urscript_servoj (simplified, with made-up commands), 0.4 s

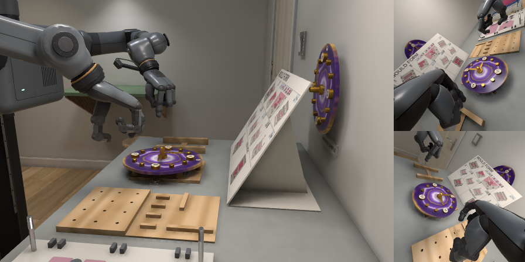R joints 85 107 -92 137 91 -36 9, 489 -251 123, 0 0 -100, 78 63 0, 24, tips 17 19 107, 26 74 109, 6 44 75, -13 40 67. L joints 69 78 -64 123 -107 51 -145, 478 73 121, 4 -4 -100, -83 55 -6, 0, tips 23 -44 81, 24 -47 124, 6 -44 75, -13 -40 67. Torso joints 626. Base. Camera 765 -876 313, -17 95 -25, 98 18 0
right: servoj([1.4876, 1.8718, -1.6058, 2.3857, 1.5942, -0.6369, 0.1589])
right: rq_move(192)
right: set_thumb([0.017, 0.019, 0.107])
right: set_index([0.026, 0.074, 0.109])
right: set_middle([0.006, 0.044, 0.075])
right: set_ring([-0.013, 0.040, 0.067])
left: servoj([1.2073, 1.3618, -1.1159, 2.1484, -1.8634, 0.8970, -2.5382])
left: rq_move(255)
left: set_thumb([0.023, -0.044, 0.081])
left: set_index([0.024, -0.047, 0.124])
left: set_middle([0.006, -0.044, 0.075])
left: set_ring([-0.013, -0.040, 0.067])
set_torso([0.626])
set_base([0.000, 0.000, 0.0000])

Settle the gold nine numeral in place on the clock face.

right: servoj([1.4873, 1.8714, -1.6061, 2.3852, 1.5931, -0.6368, 0.1592])
right: rq_move(190)
right: set_thumb([0.017, 0.018, 0.107])
right: set_index([0.026, 0.074, 0.108])
right: set_middle([0.006, 0.044, 0.074])
left: servoj([1.2011, 1.4173, -1.1125, 2.1567, -1.7929, 0.9317, -2.5826])
left: set_index([0.023, -0.047, 0.125])
set_base([0.000, 0.000, -0.0001])
